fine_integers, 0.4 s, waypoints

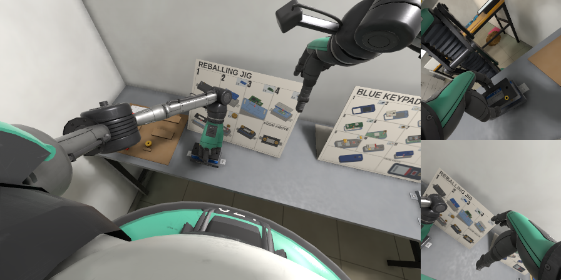R 419 -101 391, 0 0 -100, 100 0 0, 96, tips 15 -12 123, 21 106 124, 4 106 125, -13 107 122, -28 104 102. L 381 111 63, -1 0 -100, 100 -2 -1, 46, tips 16 -16 124, 24 -78 125, 7 -78 125, -10 -43 56, -22 -42 51. Base. Camera 68 17 665, 51 13 -85, 25 -97 0
41934,-10059,39071,-22211,-22211,10,9600,1494,-1203,12307,2112,10564,12424,394,10633,12533,-1255,10668,12163,-2816,10435,10223,38102,11144,6262,-22416,-21940,142,4647,1572,-1621,12430,2380,-7778,12514,684,-7758,12537,-1008,-4255,5602,-2187,-4167,5074,0,0,0

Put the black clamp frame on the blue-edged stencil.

41904,-10005,39070,-22227,-22217,25,9600,1492,-1201,12307,2113,10562,12425,393,10631,12533,-1256,10666,12164,-2816,10434,10224,38017,11162,5939,-22420,-21944,136,3204,1719,-3981,11942,2269,-6594,12326,636,-6477,12231,-1062,-4206,5661,-2115,-4089,5138,-9,-61,1
